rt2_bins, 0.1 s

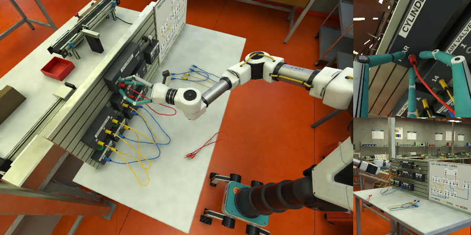R 821 -139 333, 99 -5 -13, -13 1 -99, 35, tips 0 -24 199, 21 12 200, -21 12 200. Base. Camera 477 242 899, 14 -47 -87, -95 -31 2

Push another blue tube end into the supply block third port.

0 116 126 133 128 132 131 204 128 128 128 128 128 128 128 128 128 128 128 128
